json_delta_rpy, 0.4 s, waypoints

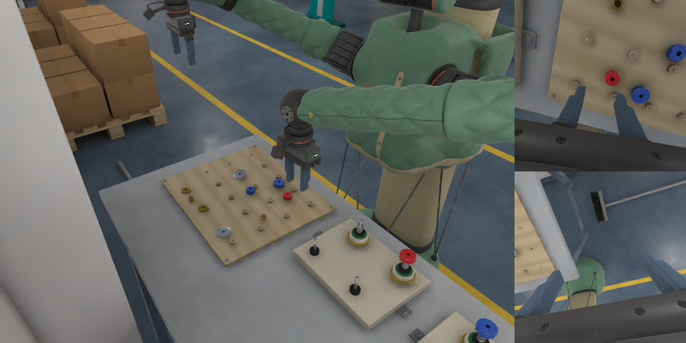R 645 -369 1091, 0 0 -100, 0 -100 0, 110. L 572 135 890, 0 1 -100, 13 -99 -1, 41. Camera 1049 764 1497, -40 -70 -59, -86 52 -3

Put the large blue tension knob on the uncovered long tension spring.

{"right": {"position": {"x": -0.5, "y": -0.3, "z": 0.1}}, "left": {"position": {"x": 7.4, "y": -72.8, "z": -16.0}, "rotation": {"roll": -0.3, "pitch": -0.2, "yaw": 2.5}}}
